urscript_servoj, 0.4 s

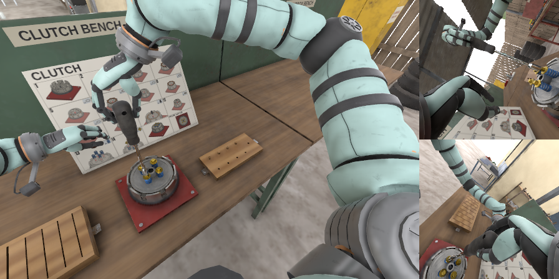R joints 102 59 -67 103 138 -75 9, 438 -41 327, -2 0 -100, 19 98 -1, 25, tips 12 20 104, 20 58 105, 4 57 105. L joints 47 33 -24 90 122 -61 -54, 539 31 195, 32 -65 -69, 10 75 -65, 5, tips 13 -27 105, 13 -52 106, 6 -37 62. Torso joints 271. Base. Head -29 41. Camera 118 -41 551, 60 -37 -71, -48 -87 5
servoj([1.7854, 1.0366, -1.1761, 1.7994, 2.4102, -1.3063, 0.1655]) # right
rq_move(176) # right
set_thumb([0.012, 0.020, 0.104]) # right
set_index([0.020, 0.058, 0.105]) # right
set_middle([0.004, 0.057, 0.105]) # right
servoj([0.8144, 0.5800, -0.4119, 1.5754, 2.1361, -1.0687, -0.9345]) # left
rq_move(241) # left
set_thumb([0.013, -0.027, 0.105]) # left
set_index([0.013, -0.052, 0.106]) # left
set_middle([0.006, -0.037, 0.062]) # left
set_torso([0.271])
set_base([0.000, 0.000, 0.0000])
set_head([-0.5089, 0.7077])

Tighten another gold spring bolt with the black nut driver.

servoj([1.7836, 1.0399, -1.1860, 1.8111, 2.3926, -1.2908, 0.1946]) # right
rq_move(223) # right
set_thumb([0.016, 0.052, 0.090]) # right
set_index([0.018, 0.040, 0.099]) # right
set_middle([0.004, 0.040, 0.097]) # right
rq_move(239) # left
set_thumb([0.013, -0.028, 0.105]) # left
set_middle([0.005, -0.037, 0.062]) # left
